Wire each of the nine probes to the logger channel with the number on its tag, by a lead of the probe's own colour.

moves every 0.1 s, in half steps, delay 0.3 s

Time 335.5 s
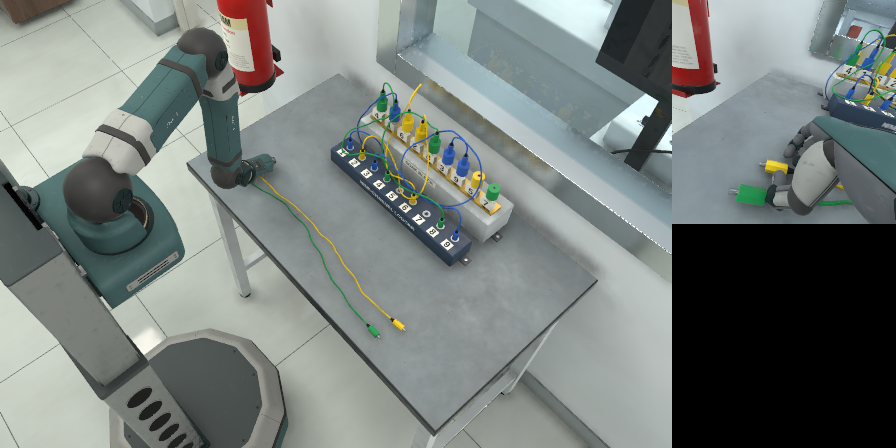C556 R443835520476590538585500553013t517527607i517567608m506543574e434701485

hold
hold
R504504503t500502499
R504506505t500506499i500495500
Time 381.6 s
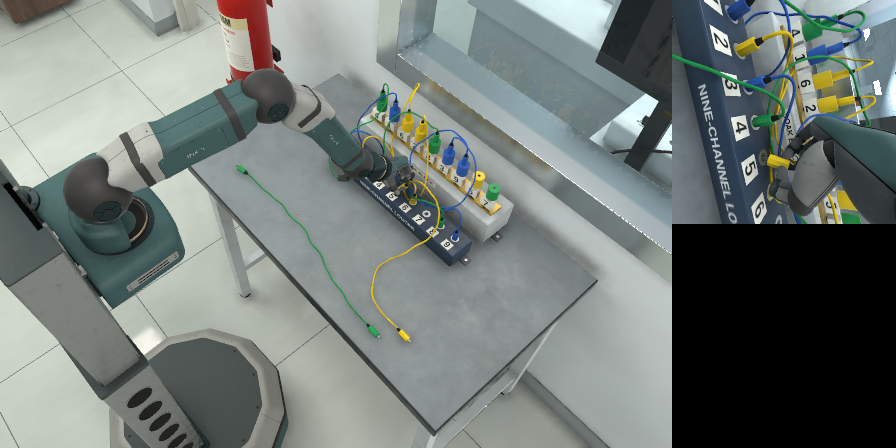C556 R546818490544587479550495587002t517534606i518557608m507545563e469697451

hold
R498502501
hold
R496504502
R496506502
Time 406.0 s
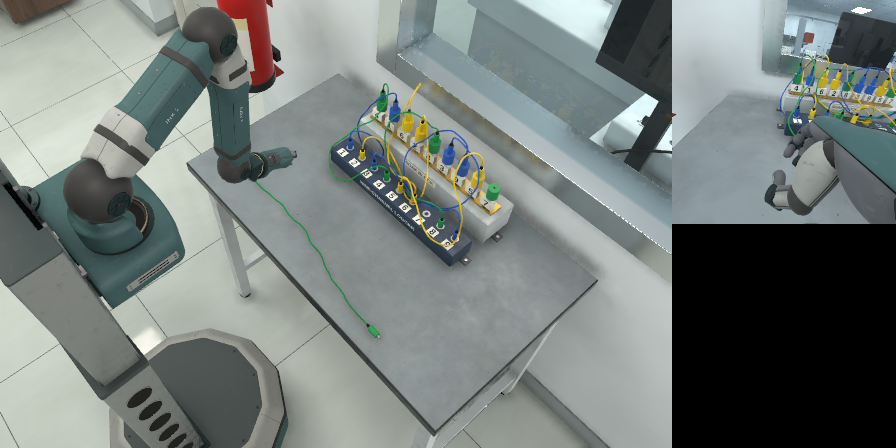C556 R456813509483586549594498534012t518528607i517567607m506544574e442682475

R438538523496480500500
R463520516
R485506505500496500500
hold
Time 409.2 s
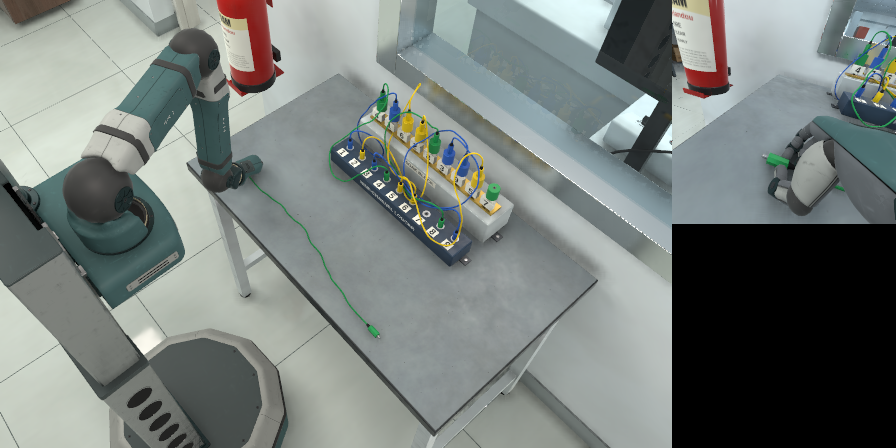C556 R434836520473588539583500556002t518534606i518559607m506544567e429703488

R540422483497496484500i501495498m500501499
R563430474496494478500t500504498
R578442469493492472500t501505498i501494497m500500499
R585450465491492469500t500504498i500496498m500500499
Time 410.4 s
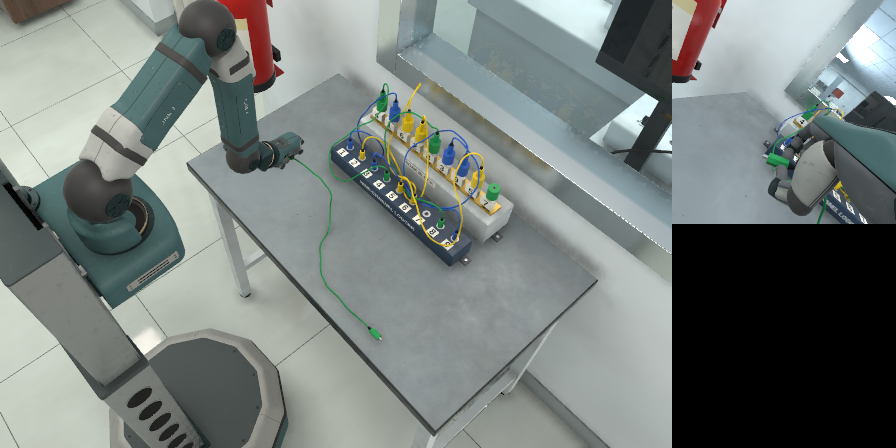C556 R473803504515596522567474569002t518534606i518558607m506545563e444673467

R590464461478492468500
R590468461477494471500
R590472461477494471500
R590478461475494472500t500507497i500493497
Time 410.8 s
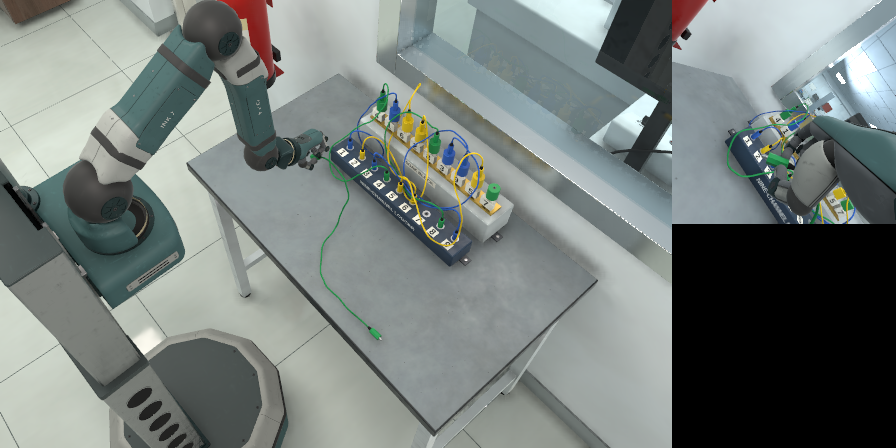C556 R492794496536593510557470576002t518534606i520558607m506545563e449666458

R592482460475494472500
R593488459473494473500
R593494459473494473500t501506497i501494497
R595502458473496476500
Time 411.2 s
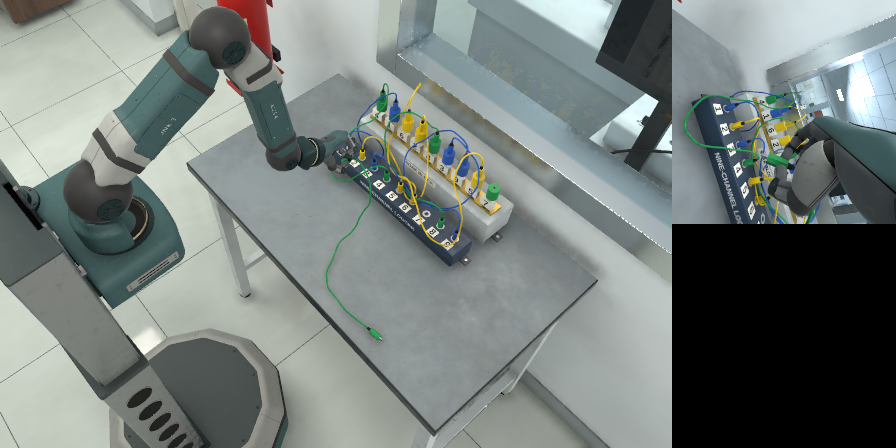C556 R511788487554584497547473584002t518534606i519558607m506545563e453664451

R595508458473496476500t501505498
R595512458473496476500
R595514458471496476500t500505498
R593522459472496478500i501495497
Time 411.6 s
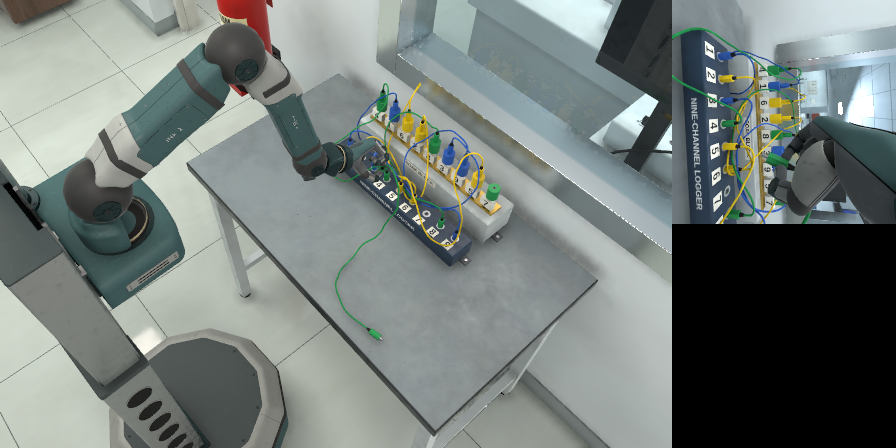C556 R531787479568571484539482590002t519534606i518558608m506545563e459668446

R584530462472496480500
R558542474480498487500
R531548487489498492500
R511532495t500506497i501494497
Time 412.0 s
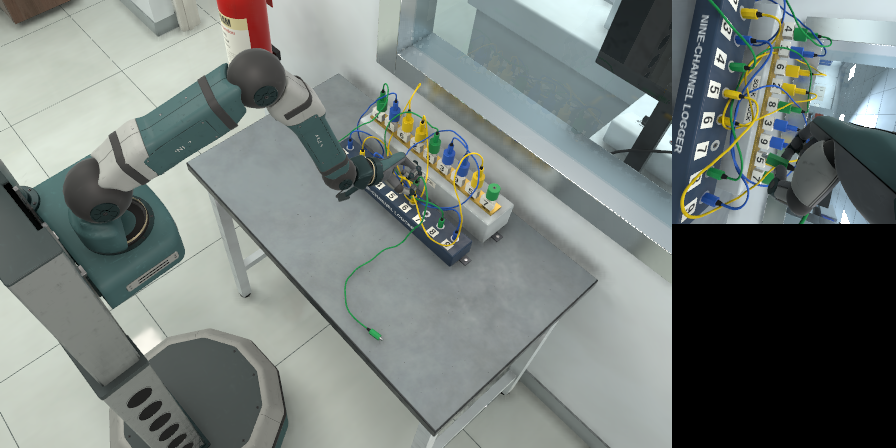C556 R552790470580555474534495594003t519534606i518558607m506545563e467678441

R502512499t500505498
R500500500t500503499i501497499
Rm500500501
Rm500500502
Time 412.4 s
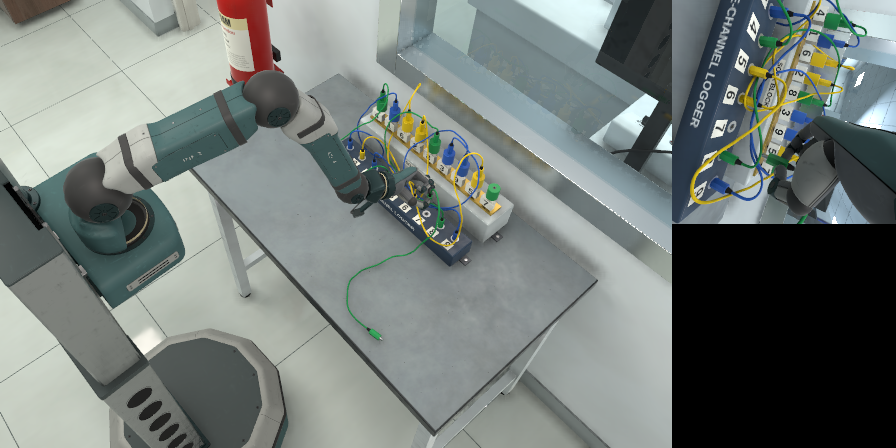C556 R558797467583548471533500594003t519534606i518558607m506545563e471689440

Rt500503499i500497498
hold
hold
hold
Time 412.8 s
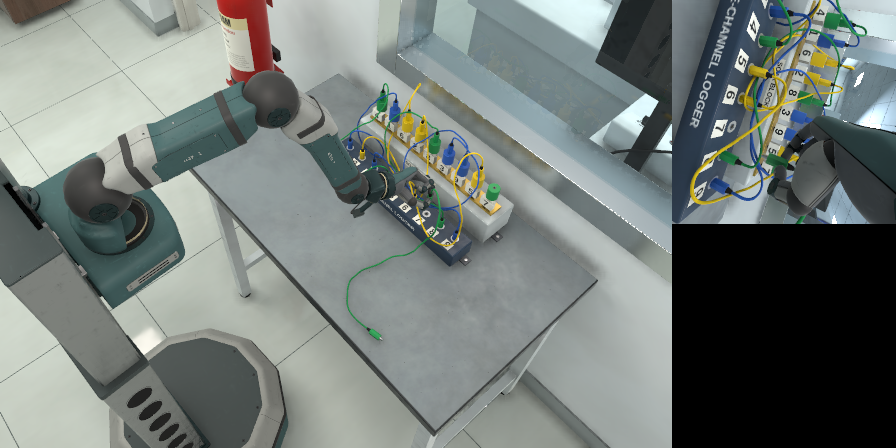C556 R558798467583548471533500594003t519533607i519558608m506545564e472689440

R496512502504502500500m500499501
R495526503510502497500i501496498
R496542502
R498552501t500504498m500500499
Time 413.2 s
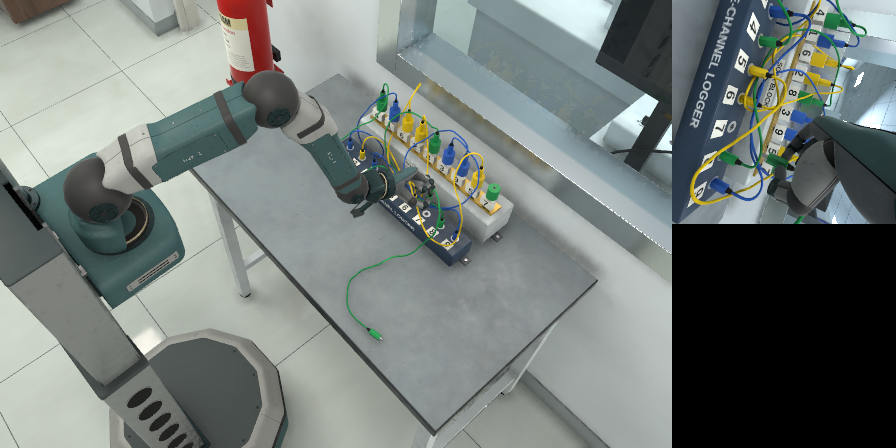C556 R558798467583548471533500594003t519533607i518558608m506545565e472689440

R500556500
R501554502
R504538509
R511522519
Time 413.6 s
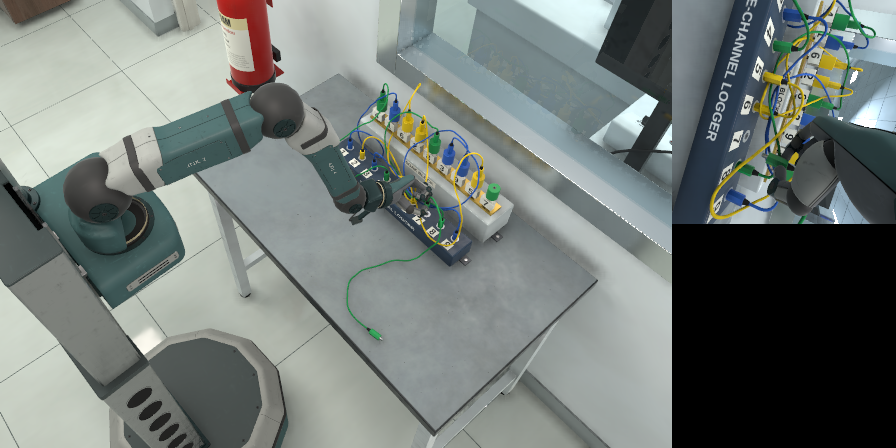C556 R557807467583549472534496594003t519533607i519558607m506544565e473697441

R514510524500498500500
R514504524500498500500m500501500
R510500515500498500500
Rt500505497i501495498m500501499
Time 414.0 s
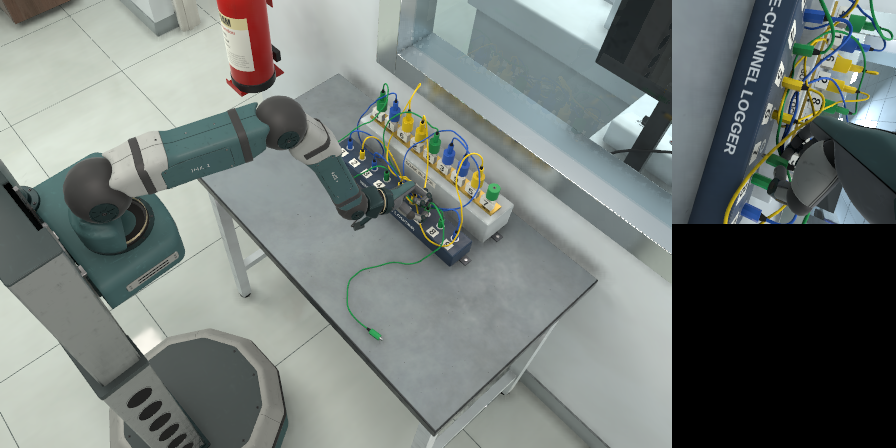C556 R559814469583549473534495594003t519533606i519558607m506544565e474705442

Rt500506497
R504500498t500507497i501494497
Rt500508497i501493497m500500499
R506500495505502497500
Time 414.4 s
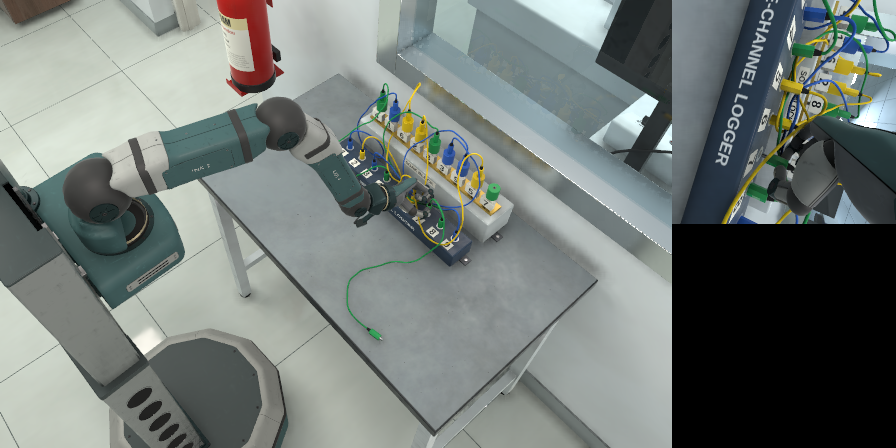C556 R560814472583549474532495594003t519533606i519557607m506545564e474707443

R508500494509504496500t500507497i501494497
hold
R504500494502502499500t500506497i501495497
Ri500495498
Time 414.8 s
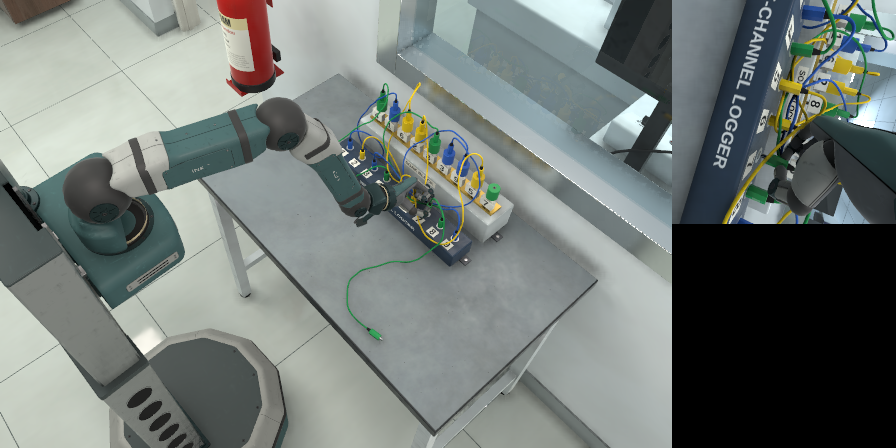C556 R561814473584549475533492594003t518534607i519557608m506545563e474708443

Rt500505498
Ri500496498
R504498494
R503498492501502497500
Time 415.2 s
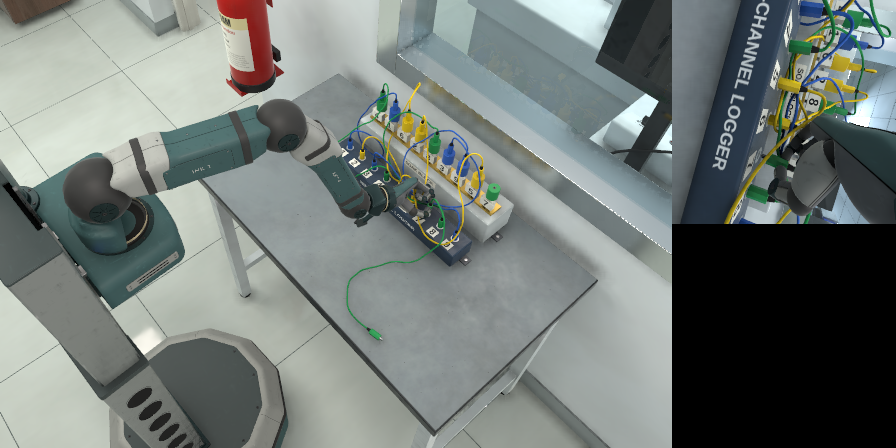C556 R561814472584549475534490594003t518533607i518557608m506545563e474708443

R502502495m500500501
R503506496
R503508496
R501510497
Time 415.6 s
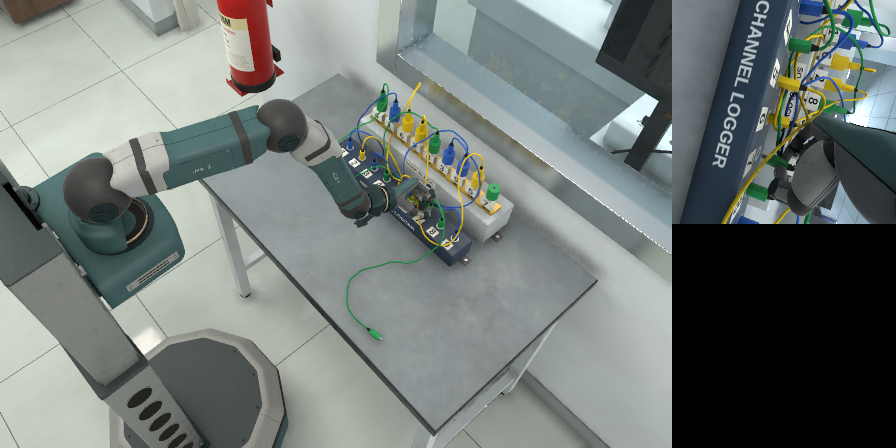C556 R561814472584548475534489593003t518533607i518558608m506545563e474708443

R501510497i501495498
R501510497m500500499
R501510497
hold
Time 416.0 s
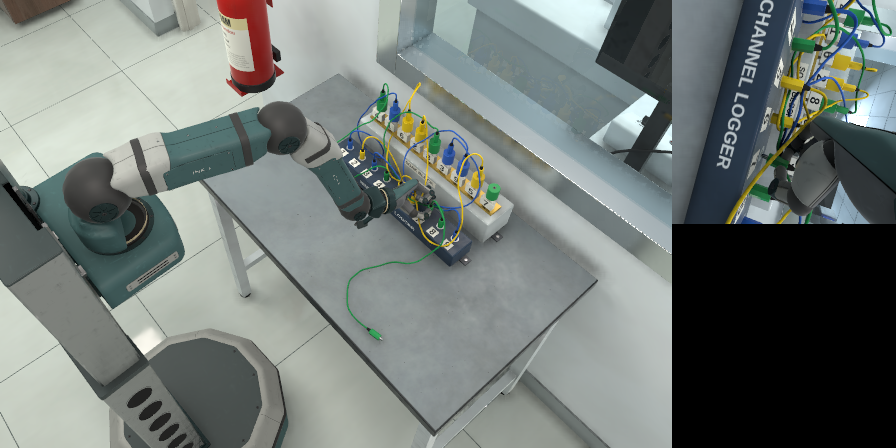C556 R561815472584548475534489593003t518533607i518558608m506545564e474710443

hold
R499504498
R499500498t501506498
R497500499
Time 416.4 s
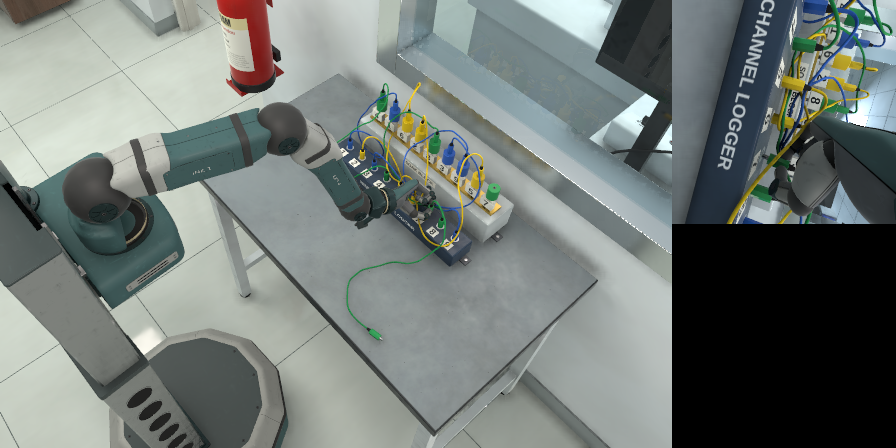C556 R561815472584548475534488593003t517534606i518558608m506545563e474710443

R496500500
hold
hold
hold
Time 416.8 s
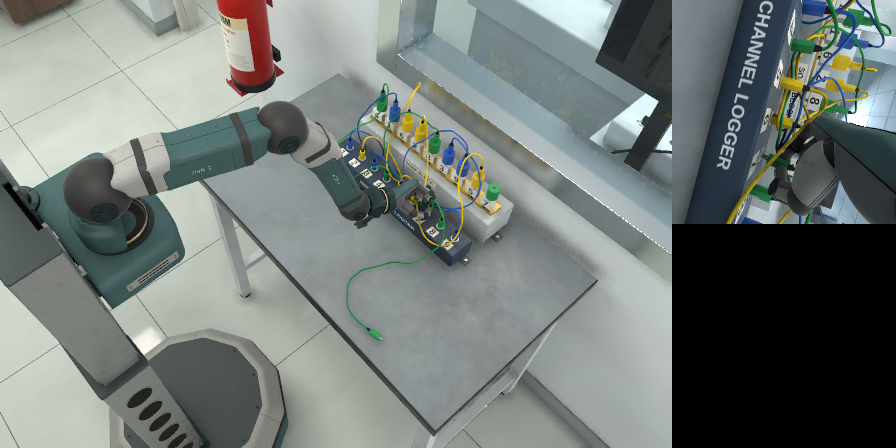C556 R561815472584548475534489593003t518534607i518558608m506545563e474709443

R499502498t500505498
R497502499m500500501
R498506501
R500508500t500504498
R499510498498500501500
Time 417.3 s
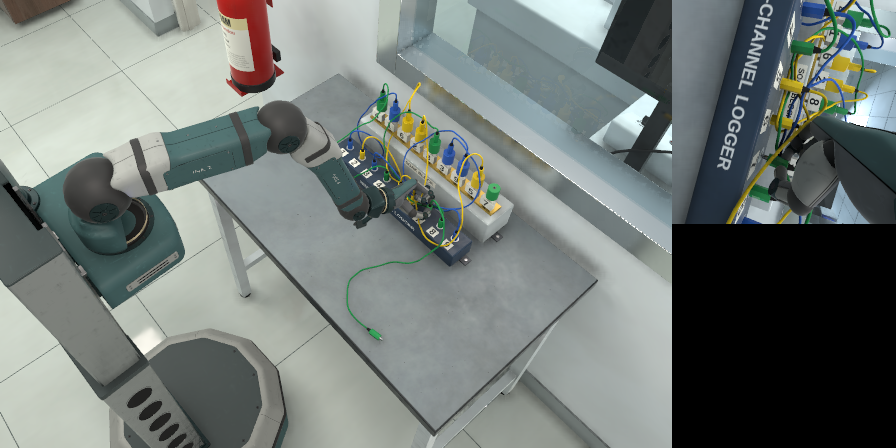C556 R560815472584548475534489593003t518534607i518558608m506545563e474709443

R497512499
hold
R499510498
hold
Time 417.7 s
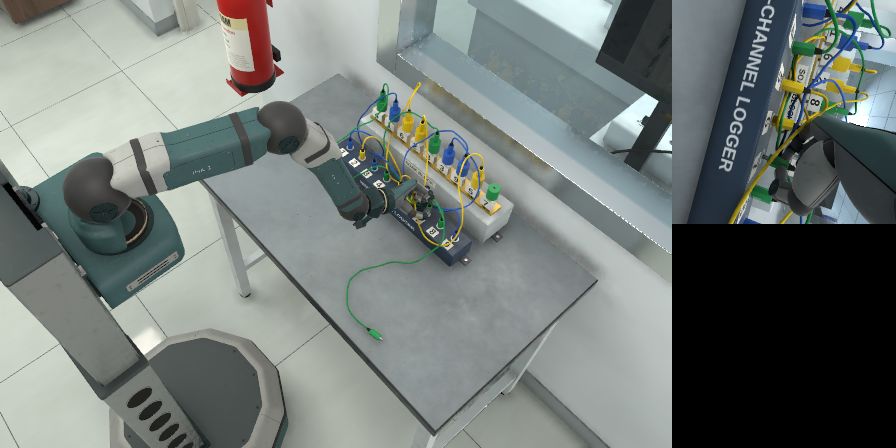C556 R560815472584548475534489593003t517534607i518558608m506545564e474710443

hold
R496508497501500497500
R495508498504500498500t501507497i501493497
R496510500504502505500t503515493i503486492m500499501
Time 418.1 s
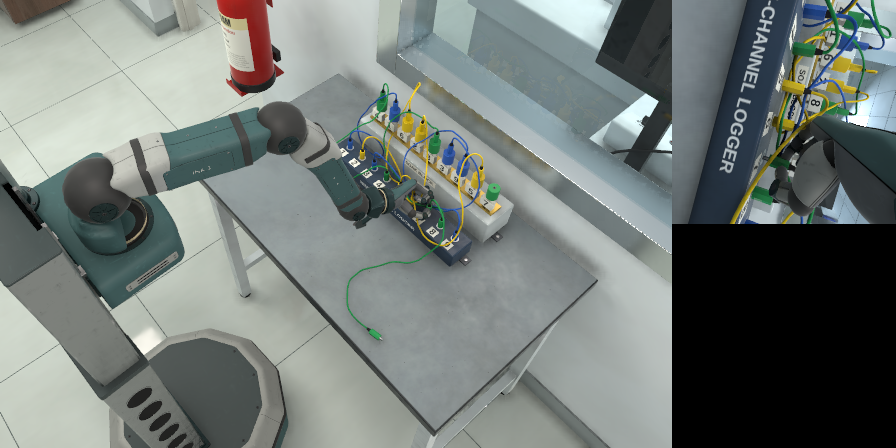C556 R560816472584549475534489593003t517534606i518558608m506545564e474710443

R497510499504502509500t504522487i505480486
R497512499504504513500t504524485i505479484
R496514497504504513500m500501499
R496514497503502510500i505479485
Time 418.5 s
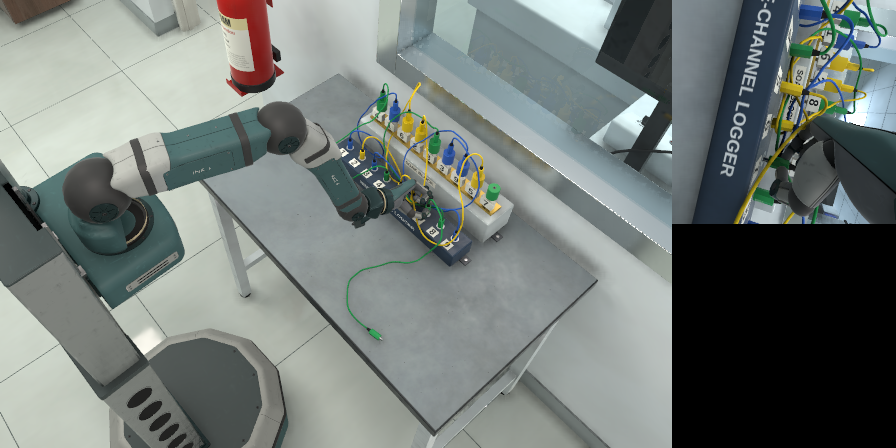C556 R560816472583551476535486592002t516534606i518557608m506544564e474710443

R496514497
Rt506523484m500500499
hold
R496512495
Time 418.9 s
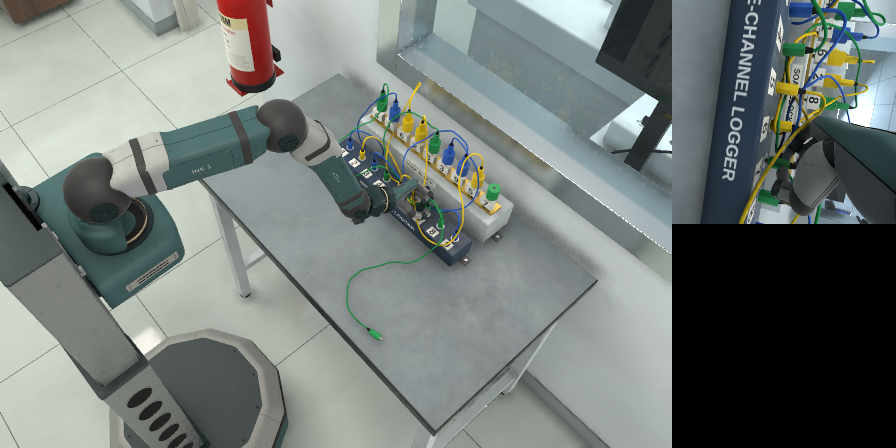C556 R559817472579557476538486591001t515535607i518557608m506545564e474708443

hold
hold
hold
hold
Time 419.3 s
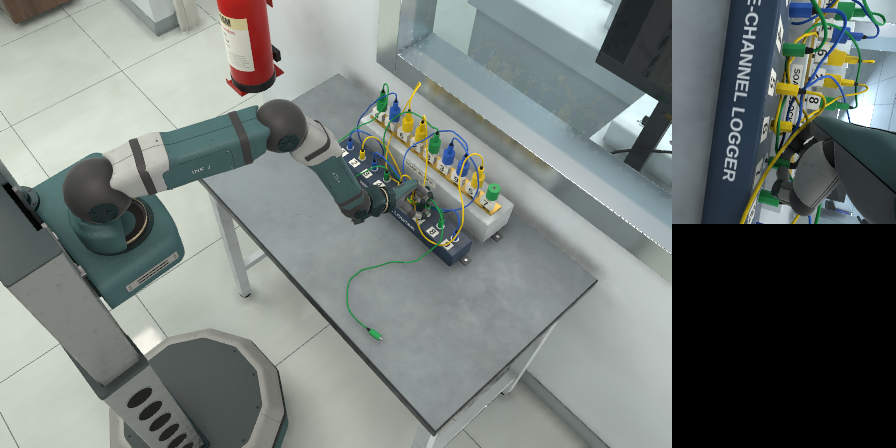C556 R559817472579557476538485591001t515535607i518557608m506545563e474708443

R496518495
R496524495
R495530494
R495536494
R495534494497500504500
R495528494
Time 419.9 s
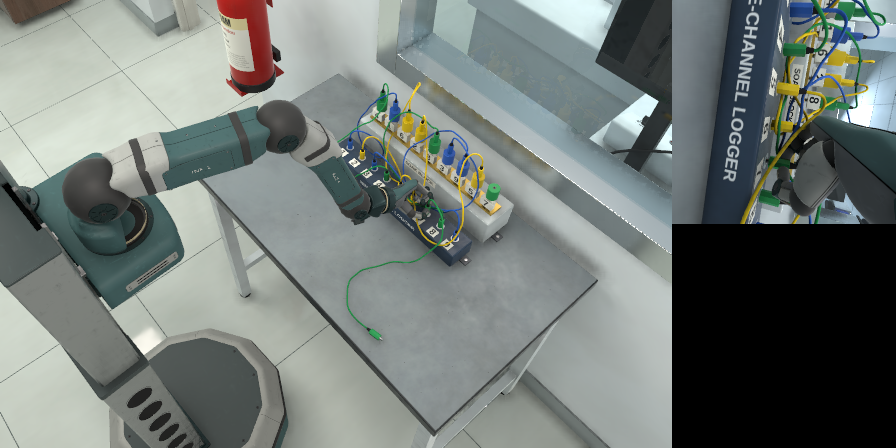C556 R559817472579557476538485591001t514535606i518558608m506545563e474709443

hold
hold
R496510495
R496498497t507523485i505478485
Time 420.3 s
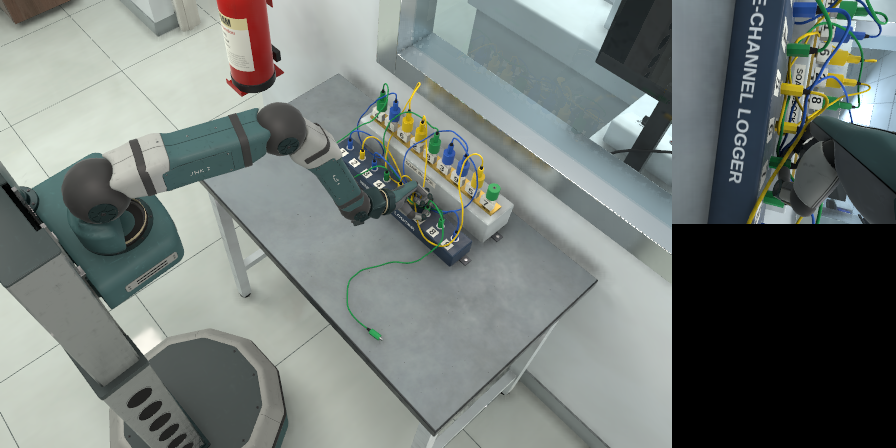C556 R559819472578557476539485591001t514536606i518558608m506545563e474710443

R497496499496498500500t506517489i504484489m500499502
Rt504505497i501497496m500499506
Rt503495500i499507499m500497509
Rt502493501i499509500m500499508
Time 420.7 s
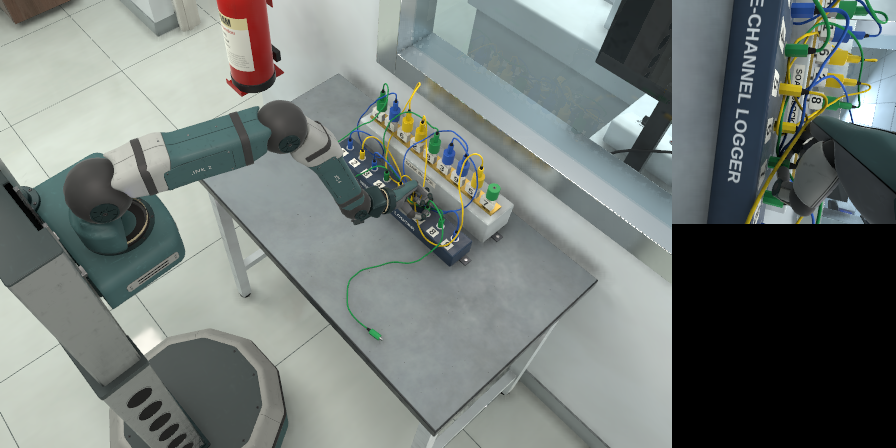C556 R559818472578558476539486591001t515535607i518557608m506545563e474709443

Rt502492501i499509500m500500502
Rt501496500i499507501m500500502
Rt500499499m500501502
R499498498i500503500
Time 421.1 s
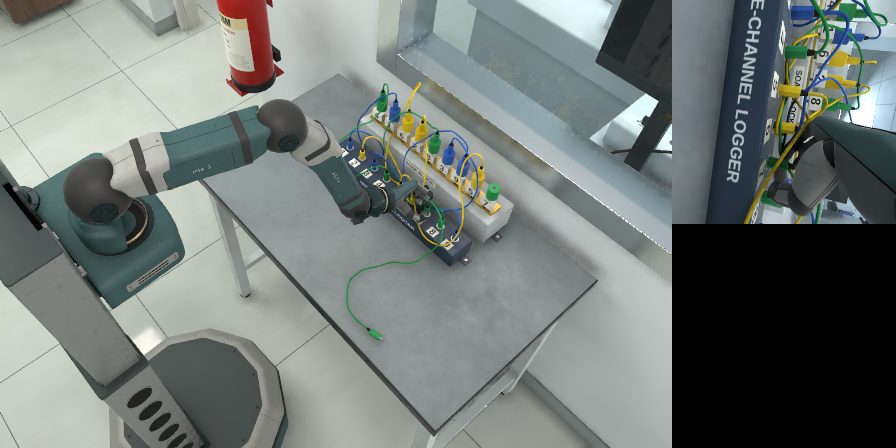C556 R559818473578558476538486591008t517530607i518564607m507542572e474708443

R483484502499498498500i500502500
R464466509499496498500
R451442513497494499500
R449424509498494501500i500499500
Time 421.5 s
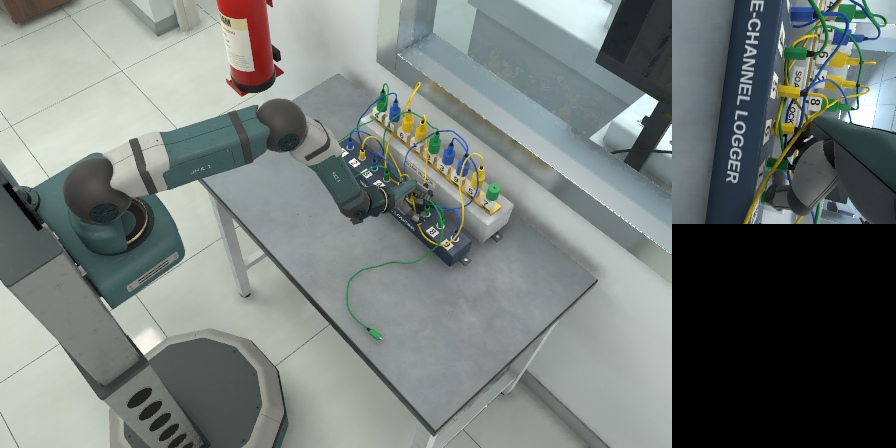C556 R558817473578558476538486591014t518527607i517568608m507543574e474708443

R448422485500500504500
R450434457502504508500i500498500
R458460427501512511500i500498500
R465486406500516513500
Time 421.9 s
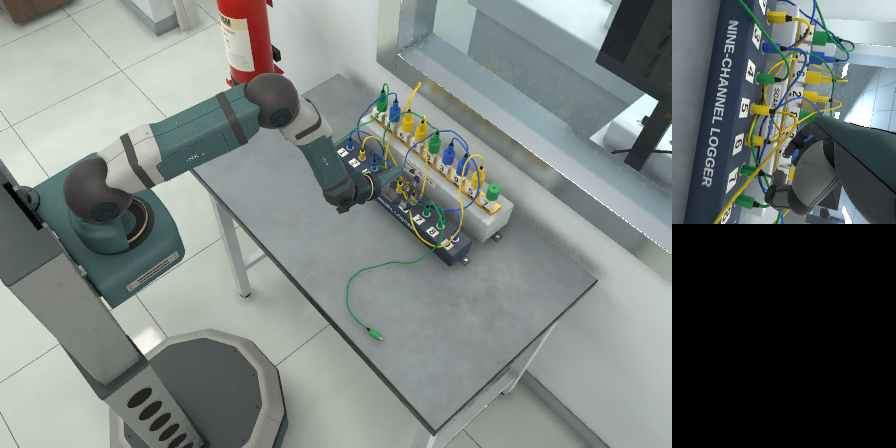C556 R548805475579558479535487593014t517527607i517569608m507544574e471695445

R472502396501520515500
R476508396501520515500
R476514396500522513500
R476520396502522513500
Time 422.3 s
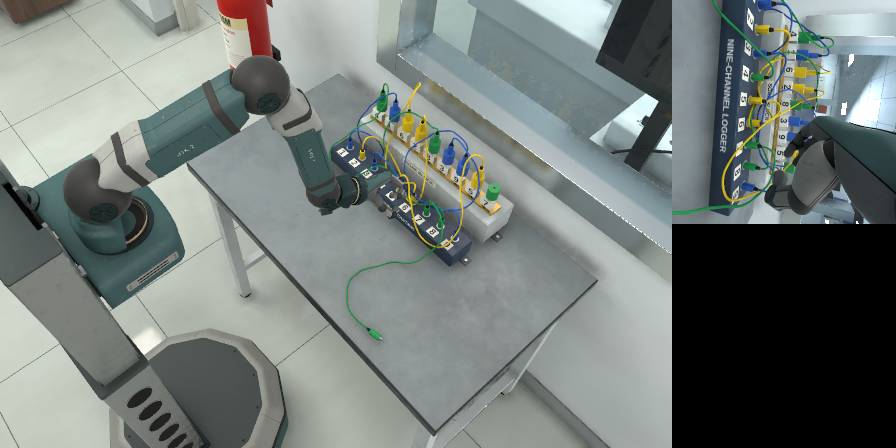C556 R539798460572564472544490589013t517527607i517567608m507544574e468680440

R475528399502522513500
R475536399501522511500
R476542400500522509500
R478546404502522508500
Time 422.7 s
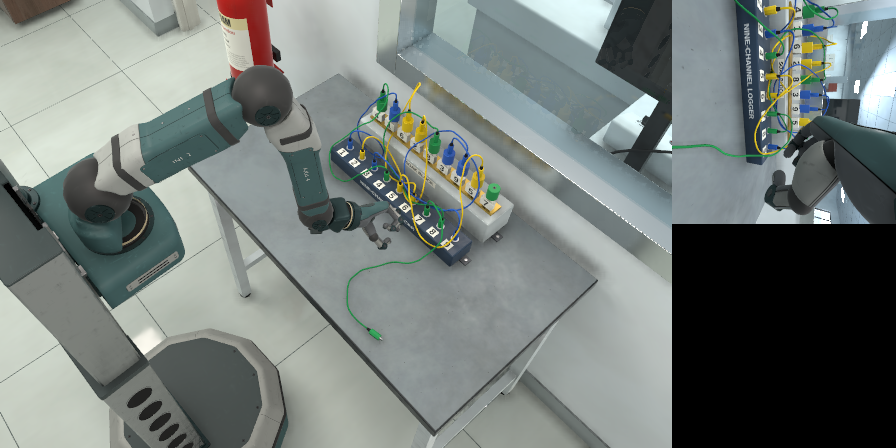C556 R533802438560571463558493581013t517528607i517567608m507544574e470677430

R477550407502522508500
R478552409502522508500
R477556411502522508500
R478558413501520506500
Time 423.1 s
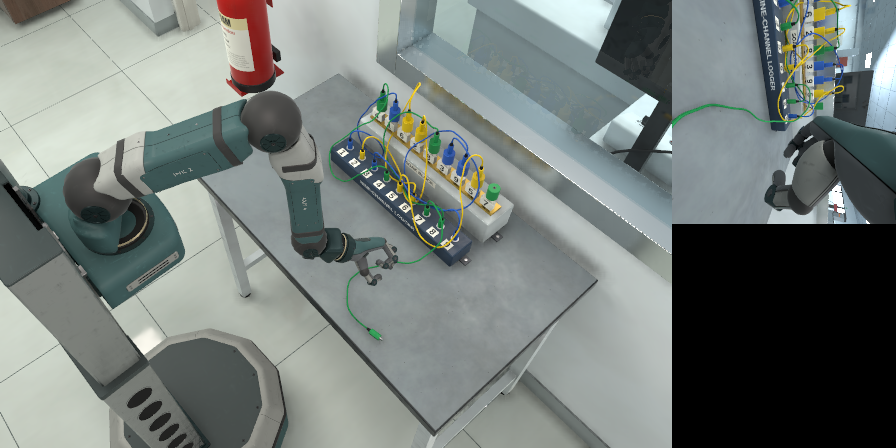C556 R528811418549575456570496571013t517528607i517567608m507544574e474681419

R480550427502518504500
R484538443502514504500
R491522467501508502500
hold
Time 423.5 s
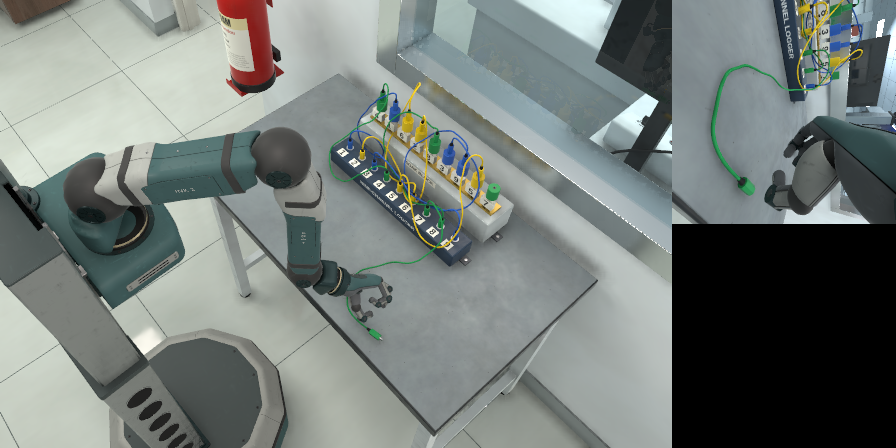C556 R522823400538578450580500560013t517528607i517567608m507544574e477690408

hold
hold
R503520496
R502540495
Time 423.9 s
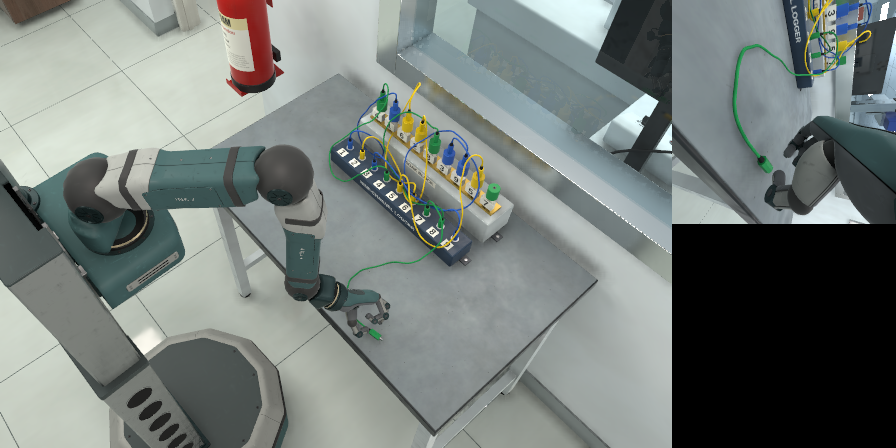C556 R521827395535579449583500556013t517528607i517567608m507544574e478695403

R501542497
R502530499500500500500
R500518500
hold
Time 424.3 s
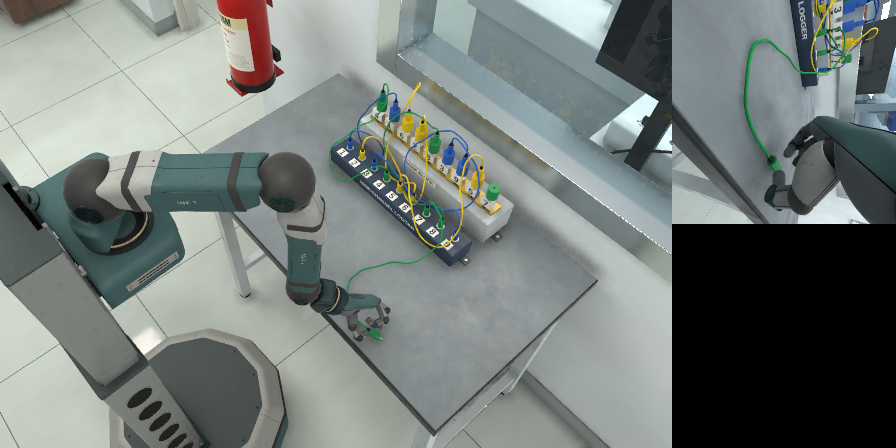C556 R521832394534579449583500556013t517528607i517567608m507544574e479699402

R498502501
Rt501504500i501495500
hold
hold
Rt500502500i500496500
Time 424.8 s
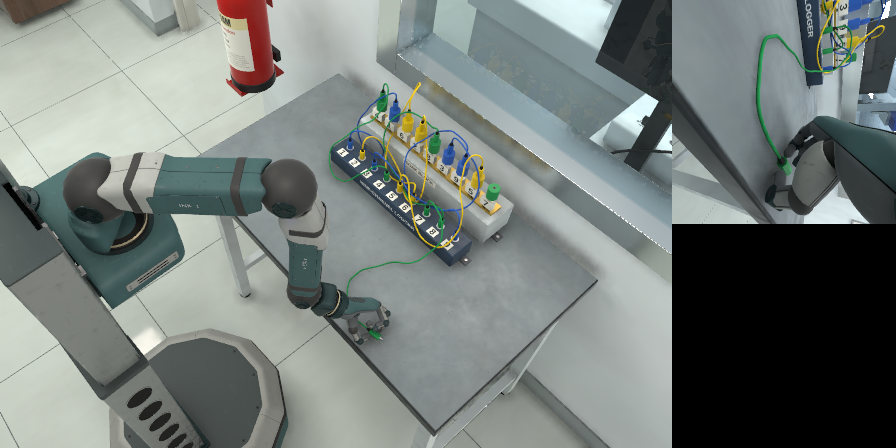C556 R521835394535579449583500556013t517528606i517567607m507544574e480703402

Rt500502500
hold
Ri500500501
Rt501505498i501494498m500500499
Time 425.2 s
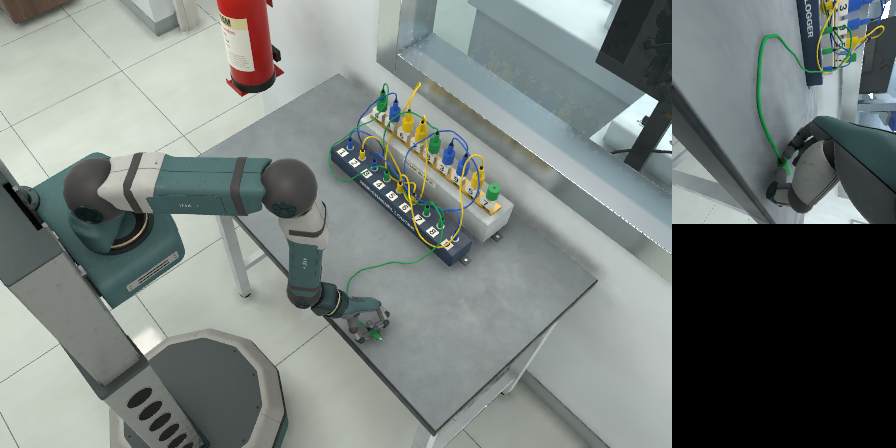C556 R521835394535579449583500556007t517531606i518562607m507544574e480703402

Rt502511494i503488494m500500497
Rt502514492i503485491
Rt501511494i502488493m500500497
Rt501511495i501488494m500500497
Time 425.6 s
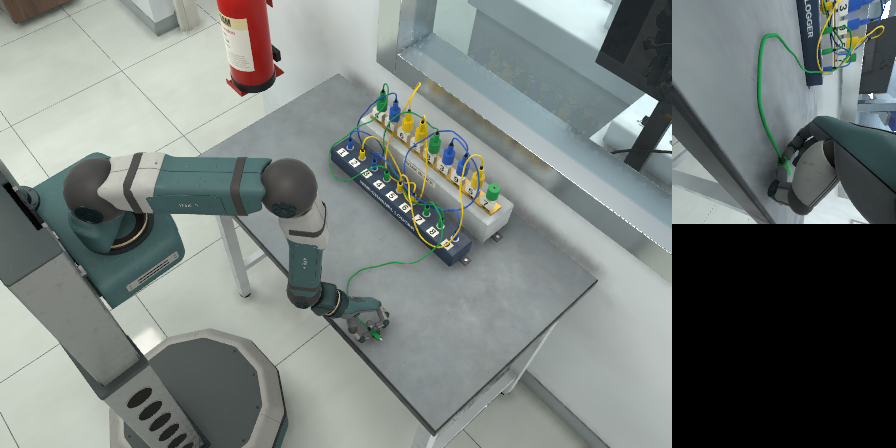C556 R521835394535579449583500556004t517533606i518561607m507544574e480703402

Rt500509496i500489494m500500497
Rt500508497i500490496m500500497
Rt500506497i499491496m500500497
Rt500505498i501493497m500500497
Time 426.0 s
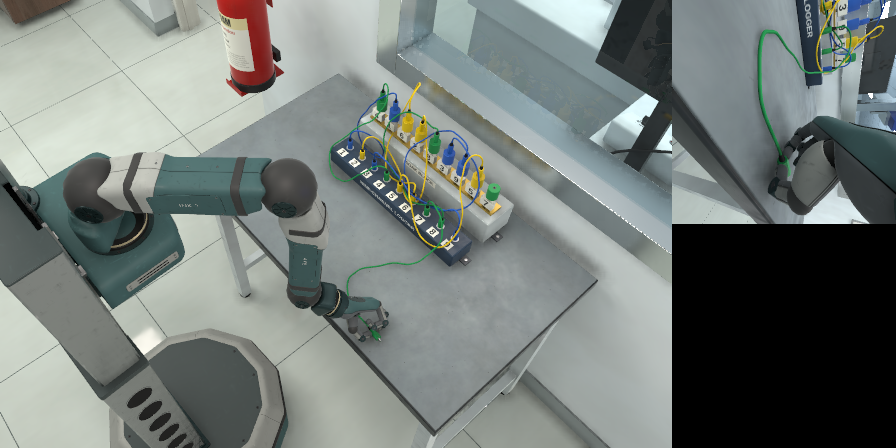C556 R521835394535579449583500556002t518535605i520559607m507544570e480703402

R499488498t500504498i501495497m500500497
R500462500501502502500t500503499i501496498m500500497
R508434507506504499500t500505498i501494497m500501498
R519414517512506497500t500504498i501495497
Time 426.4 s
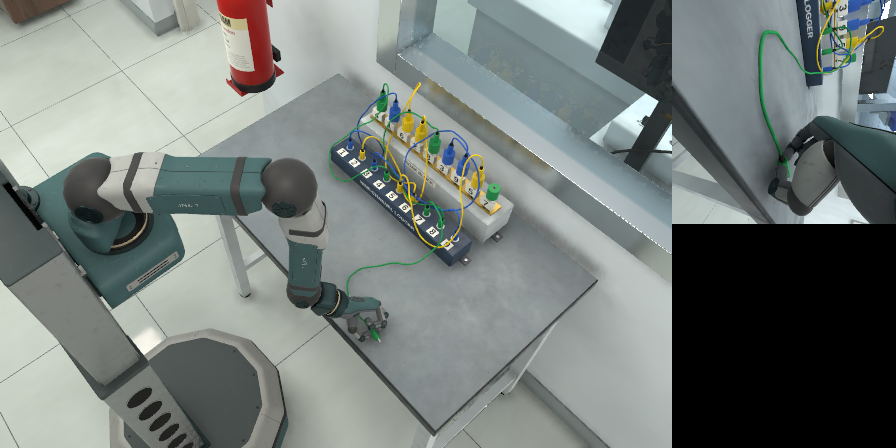C556 R521835394535579449583500556002t518534606i518559608m507544566e480703402

R530412530520510495500t500503499
R542420540529514495500
R548430548533516495500
R549438550533518495500
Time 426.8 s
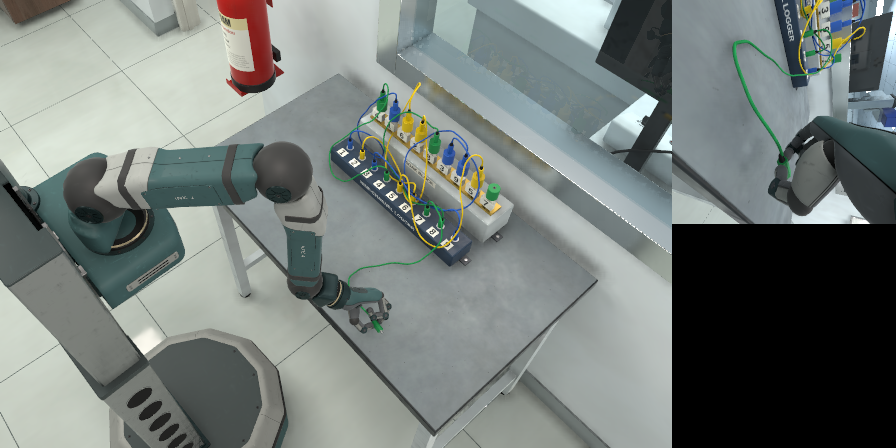C556 R523823396534580451584497554003t518534606i518559608m507545563e477691404

R550440552535518494500
R549440550535518494500
R549440550533516495500
R549440550534516497500
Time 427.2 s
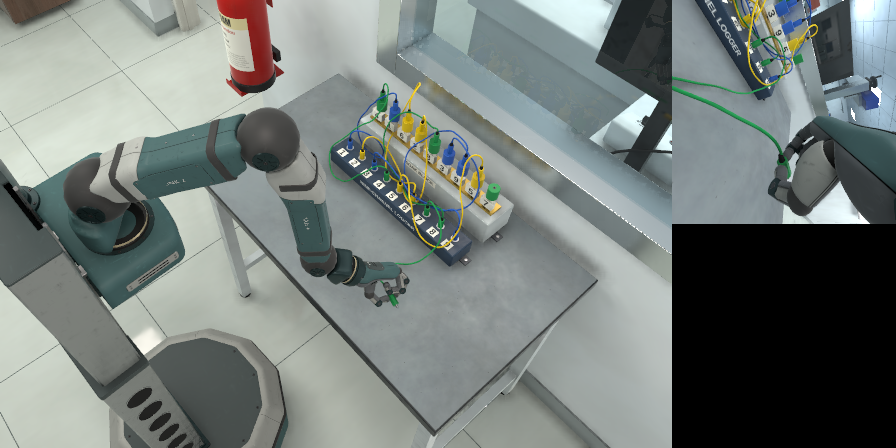C556 R532808405532588466589483541003t518534606i518559608m507545563e473678408

R550442552534516497500
R549444550536516496500
R549444550536516496500t500504499i501494497
R549446550535516499500t500505498i501493496
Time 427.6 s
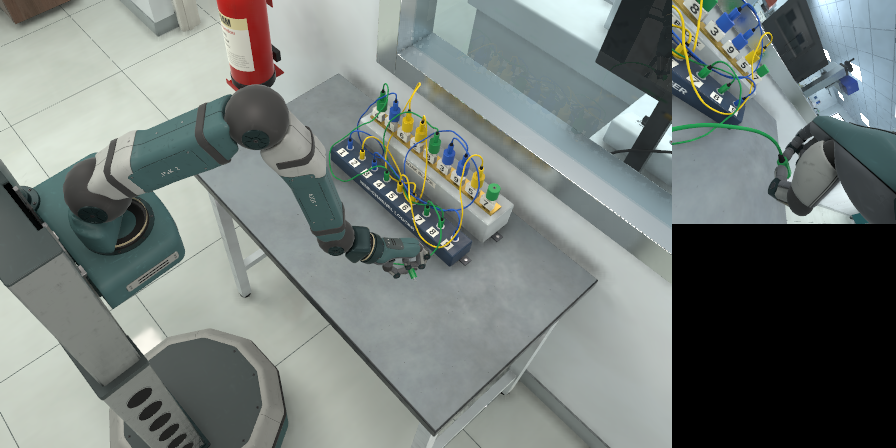C556 R542795416532594485593472524003t518534606i518559608m507545563e469671413

R549448550535516499500t500506497i501492495
R550452552535516499500t501508497i502491495
R550456552535516499500t501509496
R550460552536516500500i502490494
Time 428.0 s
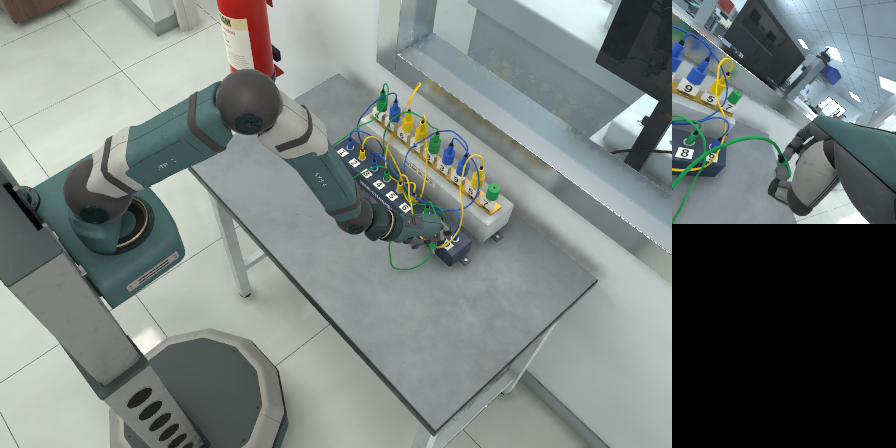C556 R551785426533594503594466507003t518534606i518559608m507545563e466666416

R550462553536514500500t500510496i502489494
R550466553536514500500
R553472554536514500500
R553480554536514500500
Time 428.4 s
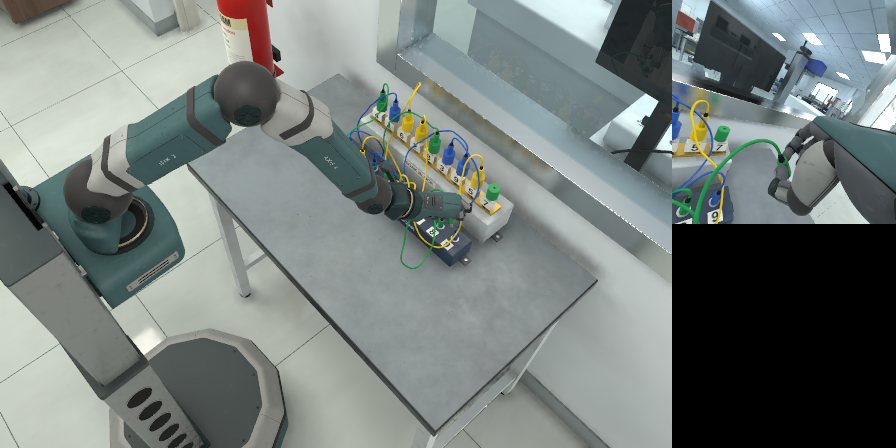C556 R563774439535590525593468485003t518534606i519559608m507545563e466666420

R555486558537514502500t501509496i502490494
R555492558537514502500t501508496
R557496557537514502500t501508497
R558500559537512502500i501491495
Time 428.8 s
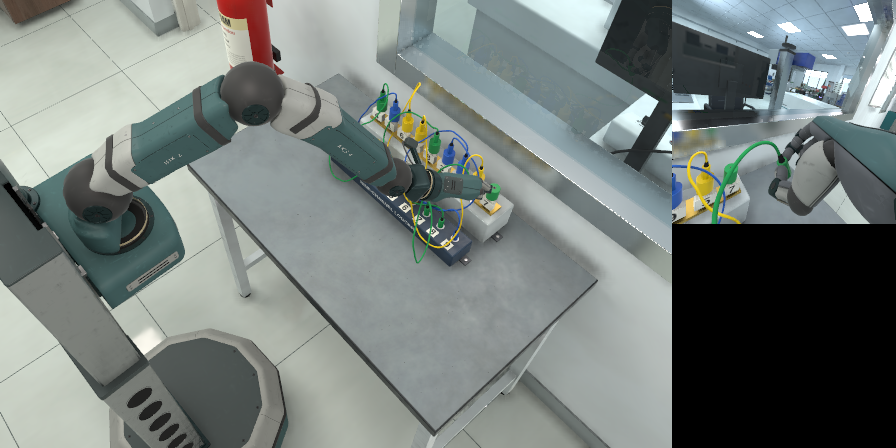C556 R573768449538583541592474470003t518534606i518559608m507545563e468670424

R557510557535512503500t500507497
R555528553535512503500
R543548543528510502500
R527568524518506500500
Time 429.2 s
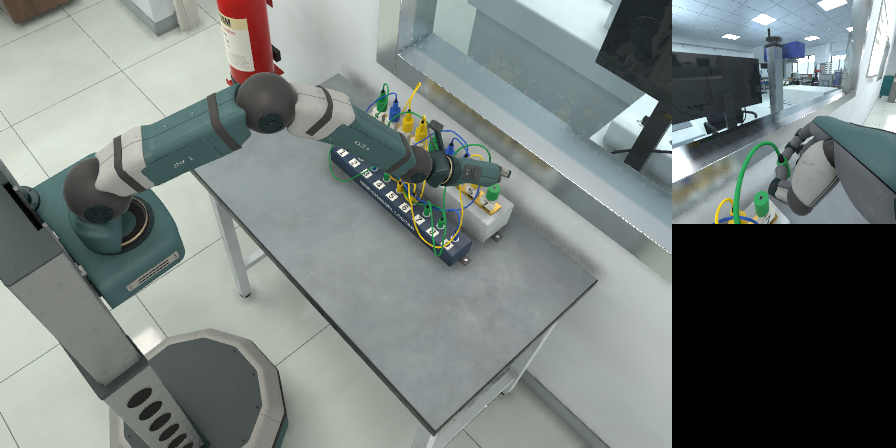C556 R587766464541569560588488454003t518534606i519559608m507545563e472681428

R512574510
R503572501
R499554498t500505498i501493496
R499528498500500500500t500503499i501495497m500500499
